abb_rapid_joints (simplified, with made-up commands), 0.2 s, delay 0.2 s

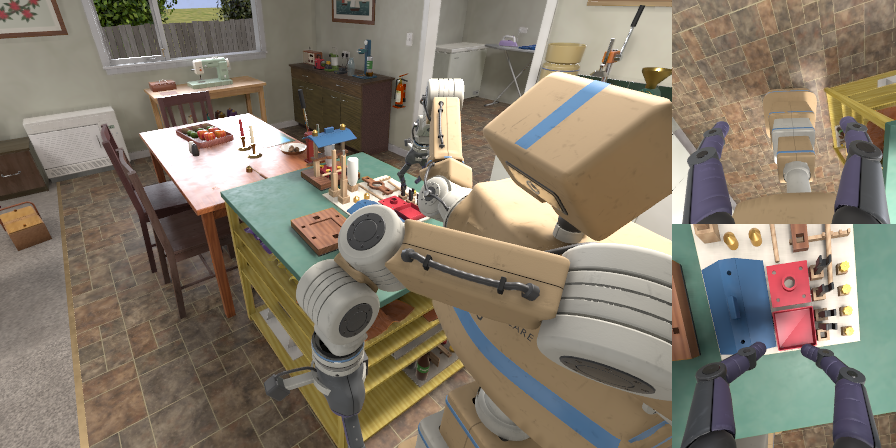R joints 31 138 -132 78 11 38 -112, -191 -760 170, 1 -26 -97, -100 -1 0, 40, tips 0 -29 146, 0 28 146. L joints 135 -12 -121 68 -70 54 -103, 407 41 264, 0 0 -100, 0 -100 0, 126, tips 0 75 146, 0 -74 147. Torso joints 483. Base. Camera 503 301 768, -29 -79 -53, -93 36 -2
T_ROB_R: MoveAbsJ [31.3,137.8,-131.7,77.9,11.0,38.4,-112.2], v10, fine, tool0;
T_ROB_R: g_MoveTo 40.2;
T_ROB_R: Set_thumb [0.0,-29.0,145.8];
T_ROB_R: Set_index [0.0,27.7,146.3];
T_ROB_L: MoveAbsJ [134.8,-11.8,-120.8,67.6,-70.0,54.0,-102.8], v10, fine, tool0;
T_ROB_L: g_MoveTo 126.1;
T_ROB_L: Set_thumb [0.0,74.6,146.0];
T_ROB_L: Set_index [0.0,-74.0,146.6];
Set_torso [483.4];
Set_base [0.0,0.0,0.0];

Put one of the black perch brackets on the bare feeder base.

T_ROB_R: MoveAbsJ [31.1,137.8,-131.5,78.1,11.0,38.3,-112.1], v200, fine, tool0;
T_ROB_R: Set_thumb [0.0,-28.9,145.4];
T_ROB_R: Set_index [0.0,28.0,146.4];
T_ROB_L: MoveAbsJ [134.7,-12.0,-121.1,67.3,-69.9,54.2,-103.0], v300, fine, tool0;
Set_base [-105.0,-38.3,5.7];
